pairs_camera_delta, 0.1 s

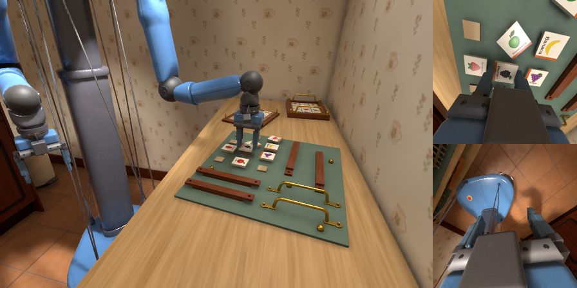R -502 84 718, -1 90 44, -77 28 -57, 94. L 112 3 868, 0 90 44, 92 17 -35, 47. Base. Camera 1233, 0 -90 -44

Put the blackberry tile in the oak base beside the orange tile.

R: position x=+0 y=+0 z=+0 | L: position x=+4 y=-36 z=+29 rotation rx=+0.0 ry=+0.6 rz=+0.3 grip=-3 | base forward=+0 left=+0 turn_left=+0.0
